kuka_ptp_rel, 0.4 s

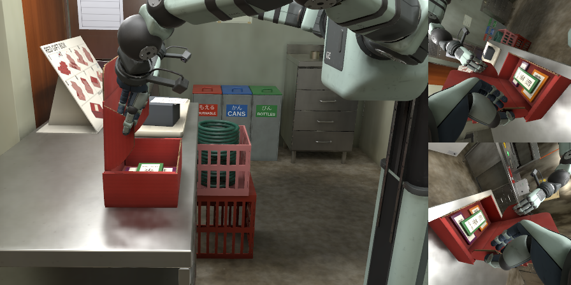R joints 103 25 75 82 41 -19 -118, 572 -15 1018, 29 0 -96, -2 100 0, 17, tips 13 17 105, 17 45 106, 4 47 106, -10 47 103. L joints 115 45 56 87 33 -33 -128, 570 189 1019, 30 0 -96, 0 100 0, 18, tips 12 -17 105, 18 -48 106, 3 -47 106, -10 -49 102. Torso joints 775. Base. Camera 435 972 1244, -3 -95 -31, -100 3 2

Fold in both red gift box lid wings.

R: PTP_REL {A1 -1.19, A2 5.03, A3 -0.63, A4 13.77, A5 -5.51, A6 15.15, A7 -0.92}
R: GRIP(0.0)
R: SET_thumb({thumb_x 2.4, thumb_y 28.5, thumb_z -9.4})
R: SET_index({index_x -1.0, index_y -13.6, index_z -6.9})
R: SET_middle({middle_x 0.0, middle_y -4.9, middle_z -3.7})
R: SET_ring({ring_x 0.0, ring_y -5.4, ring_z -0.9})
L: PTP_REL {A1 -0.17, A2 7.73, A3 0.06, A4 13.47, A5 -4.95, A6 14.04, A7 -3.55}
L: GRIP(0.0)
L: SET_thumb({thumb_x 1.3, thumb_y -20.0, thumb_z -5.4})
L: SET_index({index_x -0.5, index_y 8.6, index_z -4.3})
L: SET_middle({middle_x 0.5, middle_y 3.8, middle_z -2.9})
L: SET_ring({ring_x 0.0, ring_y 7.2, ring_z 0.1})
